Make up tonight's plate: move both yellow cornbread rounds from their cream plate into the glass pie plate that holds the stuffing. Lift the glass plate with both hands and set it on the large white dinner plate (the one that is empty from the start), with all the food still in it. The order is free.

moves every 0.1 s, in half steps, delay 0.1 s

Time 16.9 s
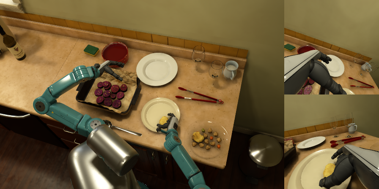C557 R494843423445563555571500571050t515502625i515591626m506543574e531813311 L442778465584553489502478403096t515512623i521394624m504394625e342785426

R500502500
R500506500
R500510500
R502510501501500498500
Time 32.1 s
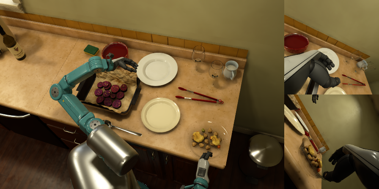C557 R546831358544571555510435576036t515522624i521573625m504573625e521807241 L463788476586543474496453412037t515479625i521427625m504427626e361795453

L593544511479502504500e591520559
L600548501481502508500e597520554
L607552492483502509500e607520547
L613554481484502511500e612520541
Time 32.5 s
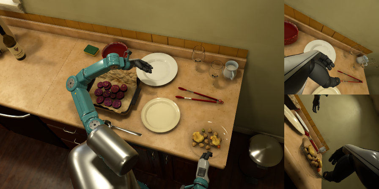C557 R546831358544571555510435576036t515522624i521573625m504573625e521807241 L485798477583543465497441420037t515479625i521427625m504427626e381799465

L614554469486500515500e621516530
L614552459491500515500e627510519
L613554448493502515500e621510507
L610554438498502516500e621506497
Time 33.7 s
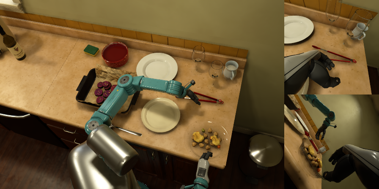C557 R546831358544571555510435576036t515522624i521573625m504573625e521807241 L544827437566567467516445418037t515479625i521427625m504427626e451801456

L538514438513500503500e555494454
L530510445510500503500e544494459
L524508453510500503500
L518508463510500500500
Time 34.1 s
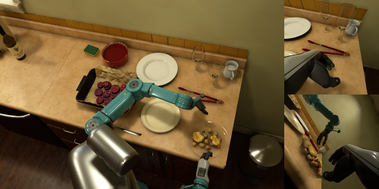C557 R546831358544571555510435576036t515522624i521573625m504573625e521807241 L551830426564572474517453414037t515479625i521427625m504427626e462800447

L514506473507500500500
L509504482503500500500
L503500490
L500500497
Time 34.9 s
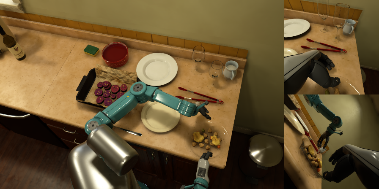C557 R546832358544571555510435576036t515522624i521572625m504572625e521808241 L553832421565572476517456412036t515479625i521428625m504427626e465800444

R501540508 L500540493502500501500
R501542511 L500540487
R502536514 L497536485e501514498
R502530514t500503500i500498500m500497500 L497530485t500497500i500502500m500503500e501510498
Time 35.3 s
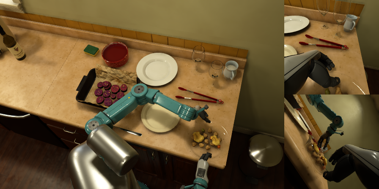C557 R547840360544571555510435576034t516522624i521572625m504572625e522813243 L553840419564573476517456412035t515478625i521428625m504428626e465805444

R502524514t500505500i500495500m500495500 L497524488t500495500i500504500m500505500e502508497
R501516511 L499516489t500495500i500504500
R501508506t500504499m500499499 L500508493i500502500m500501500
Rt500511497i500493498m500496498 Lt501489498i500507499m500504499
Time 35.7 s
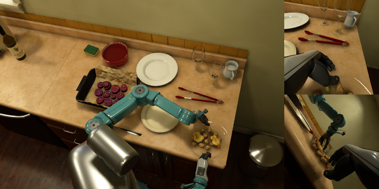C557 R547844363544571555510435576025t516527624i521567625m504567625e523816246 L553844417564573476517456412026t515473625i521432625m504433626e466806443

Rt500502500i500499500m500499500 Lt500498500i500501500m500502500
Rt500505499i500496499m500498500 Lt500499500i500501500m500503500
Rt499498501i500499501m500498501 Lt499499501i500503501m500505501
Rt500501501i500498501m500496501 Lt500497500m500505500
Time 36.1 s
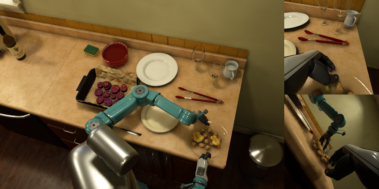C557 R547844363544571555510435576016t515533623i521563625m504565625e523816246 L553844417564573476517456412018t515469624i521435625m504436626e466806443

Ri500498501m500496501 Lt500496500i500505500m500506500
Rt500503501i500495500m500495500 Lt500495500i500506500m500506500
Rt500504500i500494500m500494500 Li500506500m500506500
Rt500505500i500494500m500494500 Lt500496500i500506500m500506500
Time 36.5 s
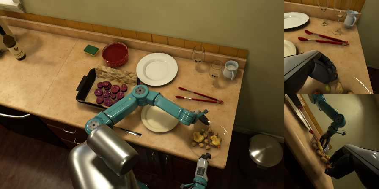C557 R547844363544571555510435576009t515534625i521558626m504559626e523816246 L553844417564573476517456412006t515464624i521442626m504444626e466806443

Rt500505500i500494500m500500499 Lt500495500i500507499m500501499
R500500500499500502500t500504500i500494500m500501499 Lt500495498i500504498m500503498
Lt502484494i499510496m500506497
Rt501510496i499492496m500494498 Lt503474488i499516492m500509495
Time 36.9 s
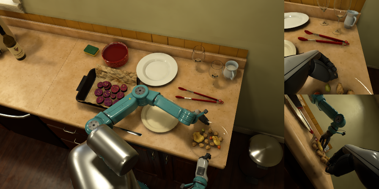C557 R547844363543572554511436576004t515538625i521554627m504559625e523816246 L553844417564573476517456412002t515462624i521446625m504445625e466806443

R500502500t502520491i499486493m500490497 Lt503473487i499517492m501510495
Rt503527487i498481490m501489496 Lm501511495
Lt502473488i495514494
Rt503525488 Lm500508496
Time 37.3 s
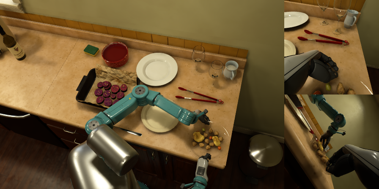C557 R547844363543572554511436576000t516540624i523553625m505556625e523816246 L553844417564573476517455412000t517462624i527449624m505447625e466806443

Lt502472487
Lt502476489i495513494
Lt502480492i496511495m500507496
R498494499 L499492502m500508496
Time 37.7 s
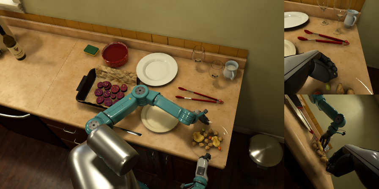C557 R547844363544572554511436576000t516540624i523553625m505557625e523816246 L553844417564573476517456412000t515461624i523448625m505446625e466806443

R498486499 L499484502
R495474506500498500500 L495474506501498498500t503479491
R492464514 L489466514501496498500t504476489i498513494m500509495
R483460525500496500500e517474521 L479462527t505474488i497515493m501510495
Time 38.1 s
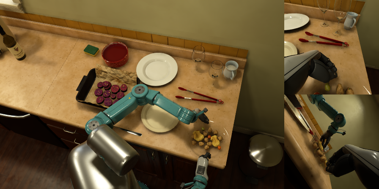C557 R546840364543572555510436576000t516540624i523553625m505556625e525813247 L552840418565572477518456412000t515461624i523448624m504446625e465804444

R479458534500496500500e522474530 L472462539500496500500t505473488
R472460549501494498500e527480546 L463460552500494500500
R467462563501494498500e531484562 L453462565502492501500i503514494m500510495
R462468572500492500500e532486573 L448468574502492501500
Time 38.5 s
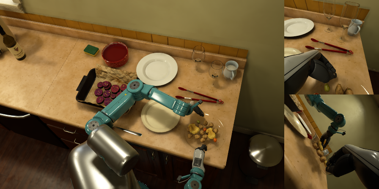C557 R540832375541572556507436576000t516540624i523552625m505556625e530809257 L544832429565573479521456413000t513460624i518448624m505446625e457801452

R461472574500492500500e529488578 L446474577500490500500
R463478575500492500500e525490579 L446480577500490500500
R463480575501492498500e519490583 L447482578500490500500
R462484576501492498500e515492582 L446486580502492501500
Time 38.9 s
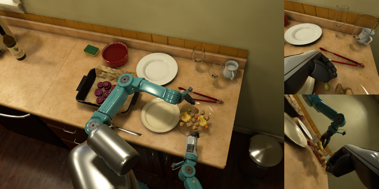C557 R532828391537572559502436577000t516540624i523553625m505556625e535807274 L532827445567572483526456414000t514460624i520448624m505446625e444800461

R463488578500492500500e509494583 L446488580502492501500
R463490578502492501500e505496582 L446490580502490501500
R463490578502492501500e501496581 L446492580500490500500
R465492579500492500500e495496582 L447494578500492500500
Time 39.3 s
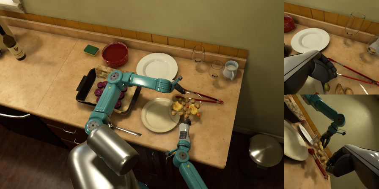C557 R523826408533572561498436577000t516540624i523553625m505556625e536806292 L521826462568573487531456416000t514460624i520448624m505446625e430800467

R465492579501492498500e489498580 L448494581502492501500
R463494578501492498500e485498579 L448496581502490501500
R465498579500492500500e480500578 L448498581500490500500
R466500580502492501500e477500576 L448500581500490500500
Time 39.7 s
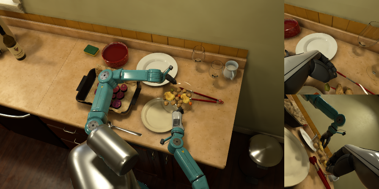C557 R515825425530572562493436577000t516540624i523553625m505556625e533805310 L509825479568573491536456418000t514461624i520448624m505446625e417800469

R465500582503490500500e473500575 L448500581502490501500t507474487m500511494
R466502580501490498500t504525488m500491495e468500574 L449502579502492501500
R468504581500492500500e461502574 L451504581500492500500
R468506581500492500500e457502573 L451508581500490500500
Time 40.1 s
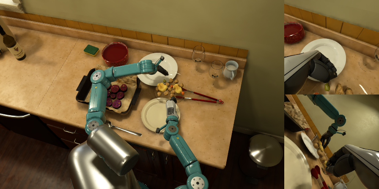C557 R507826443526572564488436576000t517540624i523553625m505556625e525805326 L498826496568573495541456420000t514460623i520448624m505446625e406801470

R468508581503492500500e451504573 L451508581503490500500
R472510576503492500500 L454512573503490500500
R474512566500494500500 L459512567502492501500
R480514553500496500500 L467514553502494501500
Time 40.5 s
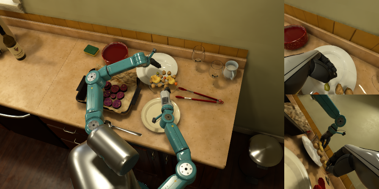C557 R500829460522572566484436575000t517540624i523553625m505556625e514805340 L488829512569573499546456423000t514461623i520448624m505446625e400802470

R484516543503496500500 L473514542503494500500
R490518530 L481516531
R495516516500498500500 L488516519500496500500
R500512507 L494510508
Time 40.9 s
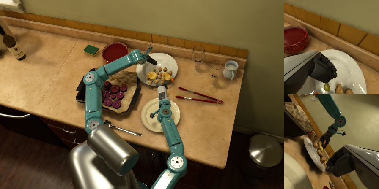C557 R497833467520572566482436575000t517540624i523553625m505555625e507808346 L484833519569573501548456424000t514461623i520448624m505446625e398803469

hold
hold
Lt508474488
hold
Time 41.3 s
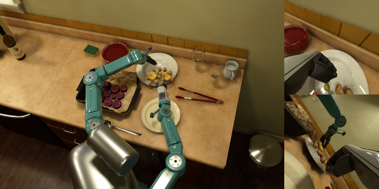C557 R497833467520572566482436575000t517540624i523553625m505556625e506808347 L483834520569573502548456424000t514461623i520448624m505446625e397803469

R502502497 L500502500
R502510497 L500508500
R501514498 L500514500
R500514497 L498512499
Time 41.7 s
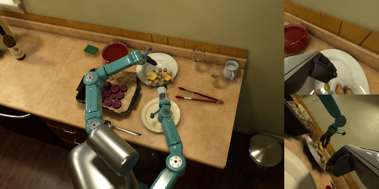C557 R497836467520572566482436575000t517540624i523553625m505556625e506810347 L483836520569573502548456424000t515461623i521448624m505446625e397803469

R500510497 L498510499
R500508497 L498508499
R501506498 L500506500
R501506498t503523490i497484492 L500504500
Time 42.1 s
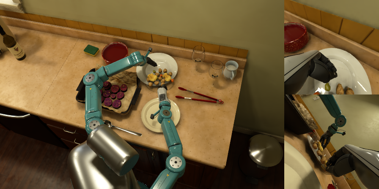C557 R497837467520572567482436575000t516540624i523553625m505556625e506812346 L483837520569572502548456424000t515461624i521448624m505446625e397804469

R501506498500500500500t501510496i498492497m500496498
Rt500499500i501500500m500499500
Ri501501500m500501500
Rt501498500i501501500m500501500
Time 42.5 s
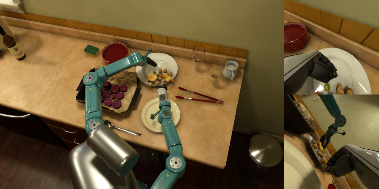C557 R497838467521571567482436574003t516538624i523555626m505558625e506812346 L483837520569572502548456424000t515461624i521448624m505446625e397804469

Rt501498500i500501500m500502500
Rt500496500i500503499m500503499
Rt499493500i499511499m500508499
Rt499493500i499511499m500508499 L500502500
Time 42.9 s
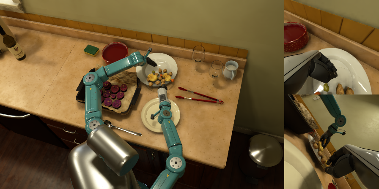C557 R497838467520572567482436575012t516534624i523560625m505562625e506812346 L483838520569572502548456424000t515461624i521448624m505446625e397804469

Ri498507499m499505500
Rt499496501i499502501m499501501
R501494496t499496501i499501501m500500501
R503486490
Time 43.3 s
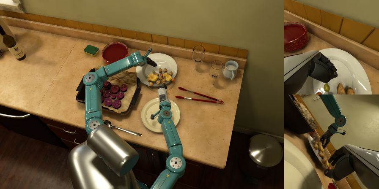C557 R497838467520572567482436575024t515528625i521567626m504567625e506812346 L483838520569572502548456424000t516461624i521448624m505446625e397804469

R504474485
R505464481
R503450477e525454481 L499496504
R502434474 L497494513
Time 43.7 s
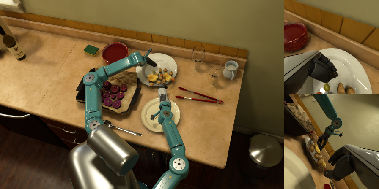C557 R498830463521572567482436574026t515526625i521567626m505567625e511806343 L483838520569572502548456424000t516461624i521448624m505446625e397804469

R498428470 L491494525
R494430465 L485496536
R491438455 L482496547
R487446447 L483496552
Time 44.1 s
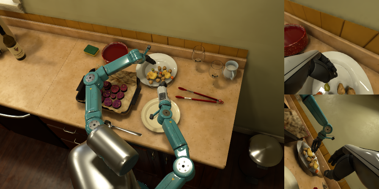C557 R497815455521572567482436575026t515526625i521567626m505567625e517795336 L481837527569572502548456424000t516461624i521448624m505446625e398804469

R486458446 L485500556
R488472453e521476466 L486504557t507473487i499513494m500512493
R493486470e513482477 L490508553
L491508544
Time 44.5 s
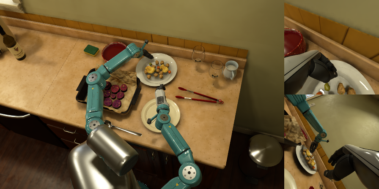C557 R495809445520572567482436574026t515526625i521567626m505567625e521789329 L477839539569572501548456424000t516460623i520447624m506446625e403804470

R500500497 L494506534
L493506525
L496504515
hold
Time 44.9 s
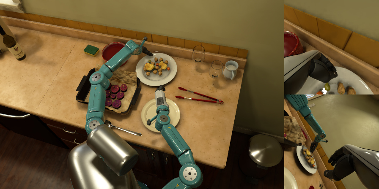C557 R495809445521572567482436574026t515526625i521567626m505567625e522789329 L476839544569572502548456424000t516461623i520448624m507446625e406804470

hold
Lm498513492
hold
L500500500500500500500m500512493
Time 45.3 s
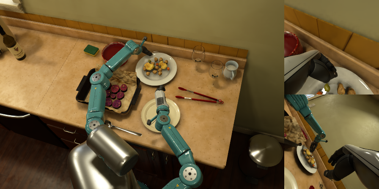C557 R495809445520572567482436575026t515526625i521567626m505567625e522789329 L476840544569572502548456424000t515461623i519448624m502447625e406804470

Lm503509496
hold
Lt506474487m500511494
hold
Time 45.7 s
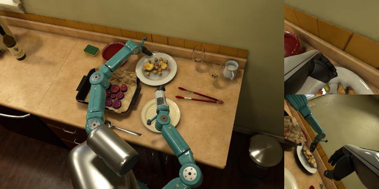C557 R495809445520572567482436575026t515526625i521567626m505567625e522789329 L476839544569572502547456424000t516460623i519447624m504446625e406804470

L500498500
hold
Lt506474488m502510495
hold
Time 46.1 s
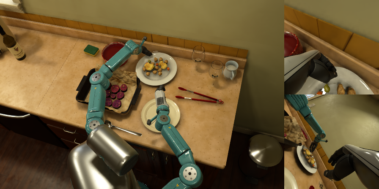C557 R495809445520572567482436575026t515526625i521567626m505567625e522789329 L476839544569572502547456424000t515460623i519447624m502446625e406804470

hold
hold
hold
hold
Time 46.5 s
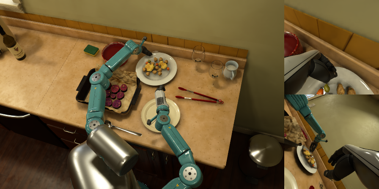C557 R495809445520572567482436575026t515526625i521567626m505567625e522789329 L476839544569572502548456424000t515460623i519447624m503446625e406804470

L500500500500500500500t504481492i501510496m501508496
Lt501494498i500503499m500502499
Lt500501500i499499500m500499500
Lt500501500i499499500m500499500
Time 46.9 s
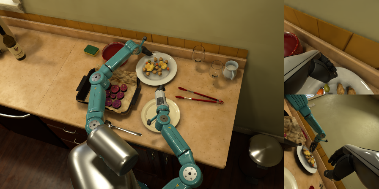C557 R495809445520572567482436575026t515526625i521567626m505567625e522789329 L476839544570572502547456424001t515462624i520446625m503445626e406804470

Lt500501500i500498500m500498500
Lt500502500i500498500m500498500
Lt500505500i500494500m500494500
Lt500506500i501495500m501495500
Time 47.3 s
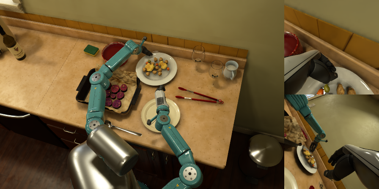C557 R495809445520572567482436575026t515526625i521567626m505567625e522789329 L476839544569572502547456424007t515465624i519443625m503442626e406804470

Lt500504501
Li501498501
Lt500503501i501496501m500496500
L500494507t500508500i501490500m500491500
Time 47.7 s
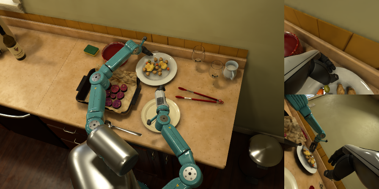C557 R495809445520572567482436575026t515526625i521567626m505567625e522789329 L476839544569572502548456424016t515469625i521438626m504437626e406804470

L497486513499500502500
L496474515
L493460512
L491442508
